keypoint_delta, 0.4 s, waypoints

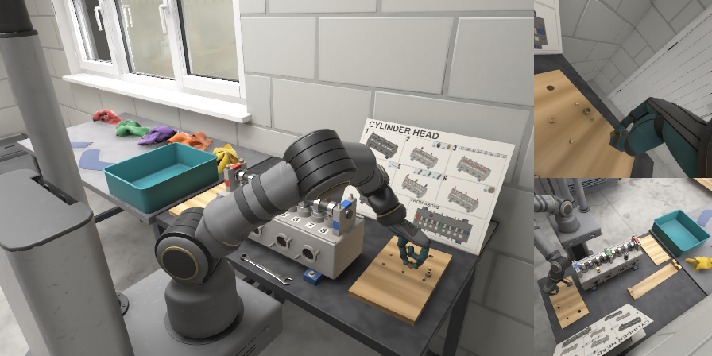R 300 572 690, 0 100 0, 79 0 -61, 2, tips 13 29 104, 14 49 105, 5 36 55. Base. Camera 1433, -2 44 90, 100 5 0

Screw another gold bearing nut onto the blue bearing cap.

R457441538502500489502500509t502510497i501491497m500501497 B500500500
